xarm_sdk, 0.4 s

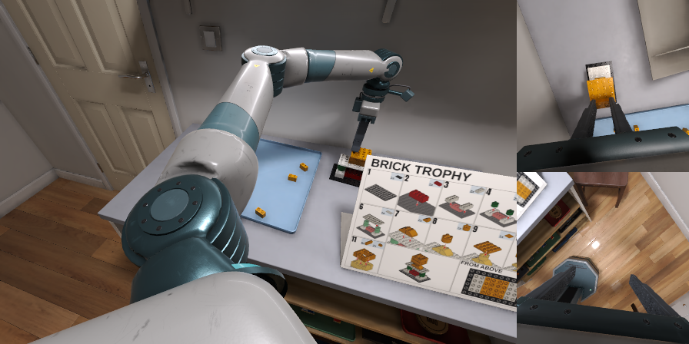R 441 -279 246, 0 0 -100, 0 -100 0, 128. L 645 556 142, -1 0 -100, -72 -69 0, 30. Base. Head 68 41. Camera 87 79 591, 28 70 -66, 93 -38 0
right.set_servo_cartesian([440.9, -279.4, 246.2, 180.0, 0.1, 0.0])
right.set_gripper_position(850)
left.set_servo_cartesian([644.6, 555.9, 141.5, 179.8, 0.2, -46.4])
left.set_gripper_position(202)
base.move(0.0, 0.0, 0.0)
head.move(67.7, 41.1)

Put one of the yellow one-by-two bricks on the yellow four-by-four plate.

right.set_servo_cartesian([440.8, -279.4, 246.3, 180.0, 0.1, 0.0])
left.set_servo_cartesian([644.7, 556.6, 134.4, 179.8, 0.2, -46.4])
left.set_gripper_position(0)
base.move(-0.1, 0.0, 0.0)
